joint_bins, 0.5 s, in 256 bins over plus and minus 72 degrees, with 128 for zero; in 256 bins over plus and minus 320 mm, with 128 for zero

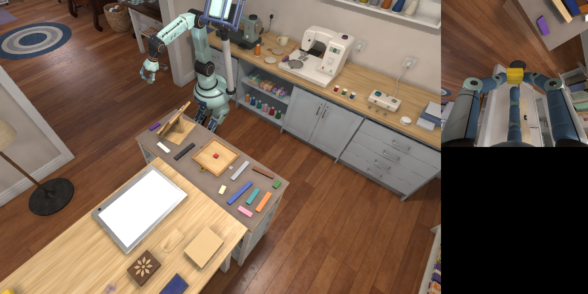R joints -4 -9 99 -18 63 -10, 431 -43 1174, 31 -25 -92, 91 36 21, 24, tips 0 -22 147, 19 12 147, -13 8 144. Torso joints 210. Base. Camera 1084 1187 2126, -46 -42 -79, -67 74 0

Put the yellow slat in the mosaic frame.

128 128 128 128 128 128 16 128 128 128 128 128 128 128 128 128 128 127 164 128
